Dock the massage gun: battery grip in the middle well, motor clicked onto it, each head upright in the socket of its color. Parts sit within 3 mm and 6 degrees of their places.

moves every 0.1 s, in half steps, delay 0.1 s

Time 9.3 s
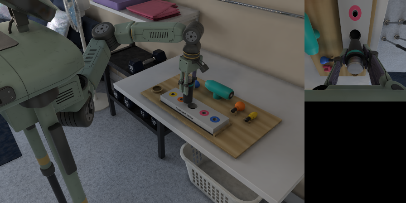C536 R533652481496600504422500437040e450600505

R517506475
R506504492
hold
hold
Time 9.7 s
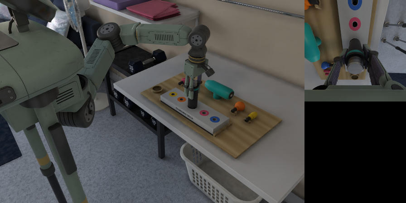C536 R536653478496600504422500437040e453600505

hold
R500500500
R500500502
R500502502
R500504502
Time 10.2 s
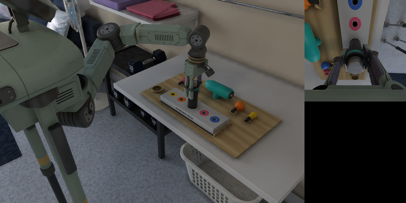C536 R536653478496600504422500437040e453601505

R500508500
R500508500
R500508500
R500510500
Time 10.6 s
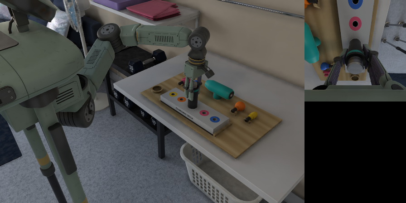C536 R536655478496600504422500437040e453602505

R500510500
R500510500
R500508500
R500508500
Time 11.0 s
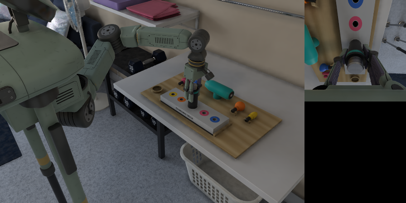C536 R536658478496600504422500437040e453602505

R500508500
R500508500
R500508500
R500508500
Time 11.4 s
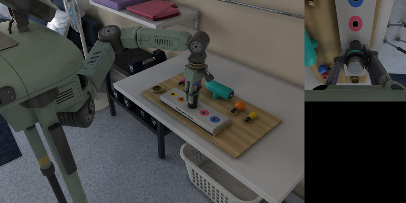C536 R536660478496600504422500437040e453604506

R500508500
R500504500
hold
hold
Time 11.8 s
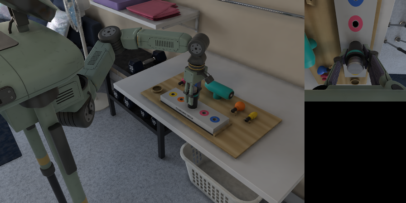C536 R536661478496600504422500437040e453604506

R500500500500500500510
R500500500500500500508
hold
hold
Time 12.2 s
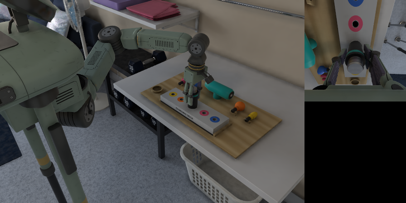C536 R536661478496600504422500437049e453604506

hold
hold
R498476500500500500510
R500450500
R500420500
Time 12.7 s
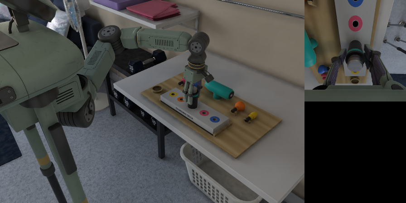C536 R536656478497600504422500437054e453602505

R500406498
R502400500
R504406502500502502519
R515426509
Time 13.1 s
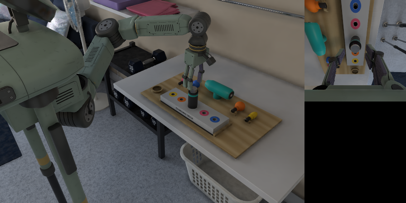C536 R536637479496600504422500437062e453593501

R525452517500500500500
R538482528
R544500536498500498500
R552520541
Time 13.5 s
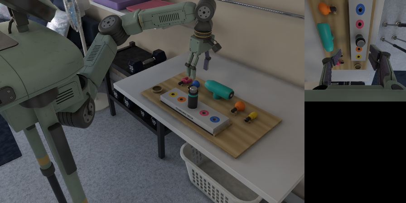C536 R543631484496600503422499438078e459592498

R557532543
R561544545500500498500
R561550547
R559556547
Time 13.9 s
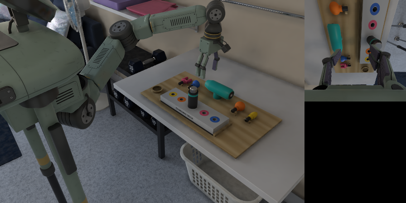C536 R554637492497600502422499438078e466596497

R557558545500500496500
R552558541
R548554539
R540546532
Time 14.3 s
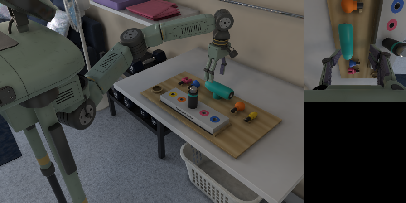C536 R566650502498600501422499438078e478605493

R531538524
R517524513
R506512504
hold
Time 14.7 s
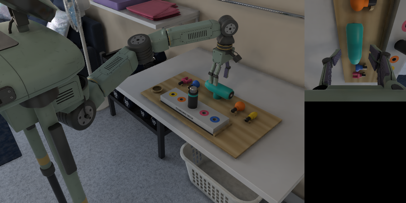C536 R570655505498600501422499438078e483609491

hold
hold
R500522502500500498500
R500546502
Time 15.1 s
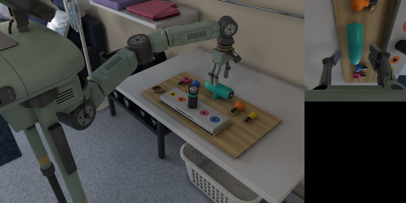C536 R570656505499600502422500438078e482609491

R500564504
R502566502500500500490
R502554500
R500540500500500498460
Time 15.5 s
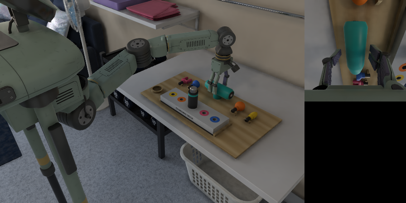C536 R570670506499600501422500438074e481615494

R500522500500498498460
R500510500500500500460
R502504500500500500460
R500502500500500500460
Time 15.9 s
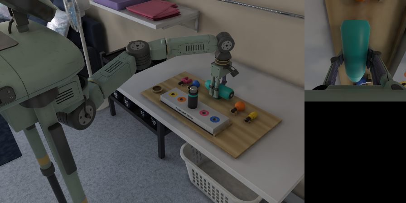C536 R570673506500600502422501437051e480617495

R500502500500500500490
R500502500500500500490
R500502500500500500490
hold
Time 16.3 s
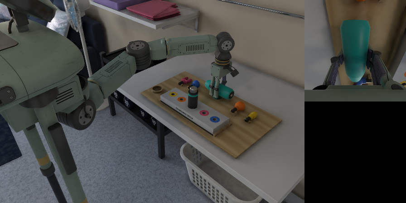C536 R570673506500600501422501437051e480617495

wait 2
R500492500
R500480500
R500460500
R498446498
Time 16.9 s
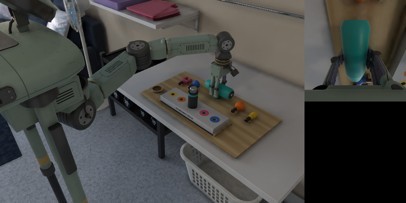C536 R570671506499600501422500437051e481615495

R487434489
R475430479
R460426468
R450426461
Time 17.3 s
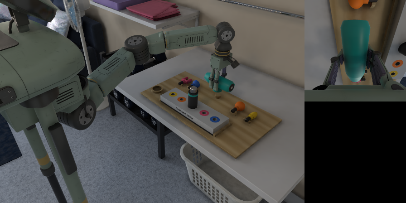C536 R567658503500600502422501437051e476608496

R439426453
R435430452
R433438448
R431448444
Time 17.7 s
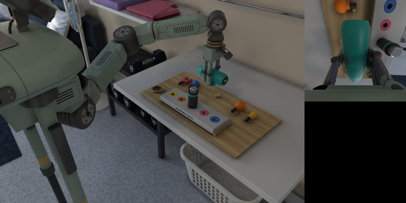C536 R554644493500600502422502437051e464599499

R431462446498500502500
R435476450
R443492455
R452504463
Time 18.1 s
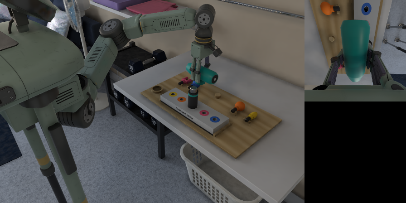C536 R541637482500600502422501437051e454595502

R471506478
R489504491
hold
R502500500
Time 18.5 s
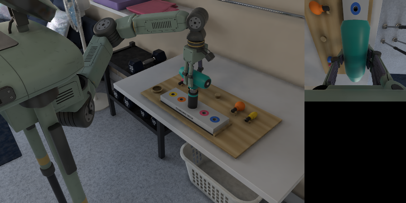C536 R536638478499600502422501437051e451595503

hold
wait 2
R500498500
R500500500
R500504500
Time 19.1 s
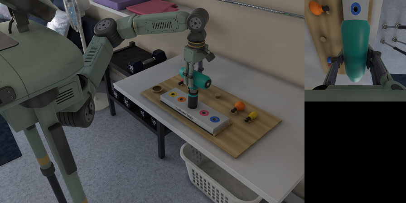C536 R536639478499600501422500437051e451595503

R500508500
R498508500
R498508500
R500508500
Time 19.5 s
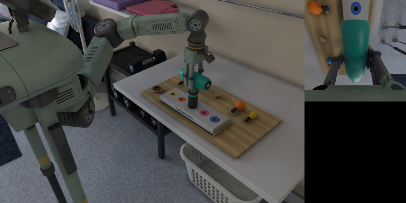C536 R536641478499600502422500437051e451596503

R500510500
R500510500
R498508500
R500508500
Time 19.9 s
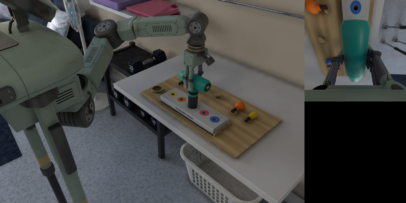C536 R536643478499600501422500437051e451597504

R500508500
R500508500
R500512500498500500500
R500516500
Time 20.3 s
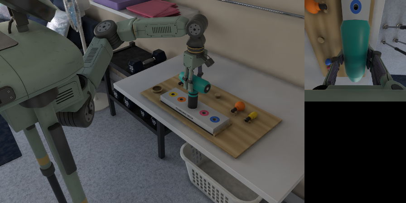C536 R536644478500600502422501437051e451598504

R500522500
R500526500
R500530500
R500534500
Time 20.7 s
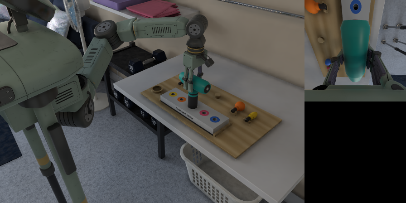C536 R536644478500600501422501437051e451598504

R502500502500500500500
hold
R500500500
hold
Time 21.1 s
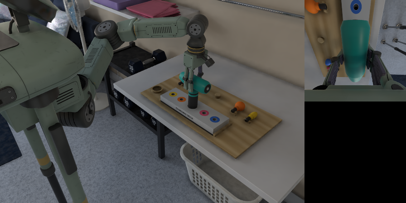C536 R536644479500600501422500437051e451598504

hold
hold
R498494500498500500500
R498488500
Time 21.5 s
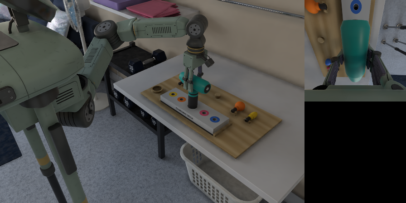C536 R536644479500600501422501437051e451598504

hold
R500490498
hold
hold
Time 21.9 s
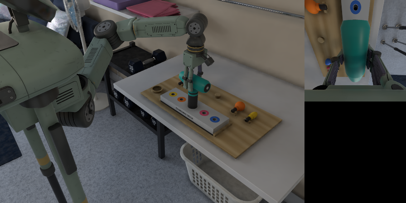C536 R536643478500600501422500437051e451598504

R500494500
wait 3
R500502500
R500510500500500500510
R500508498500500500507
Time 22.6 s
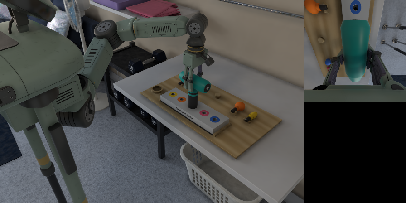C536 R536644478500600501422500437052e451598504

hold
hold
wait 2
R500480500500500500511
R500458502
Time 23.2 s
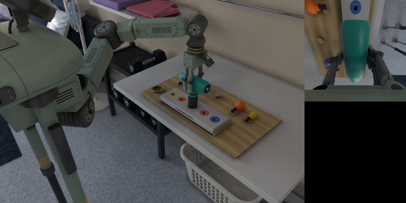C536 R536644478500600501422500437058e451598504

R500434500
R500422500500498500500
R510430499500490500500
R518448501500482500491
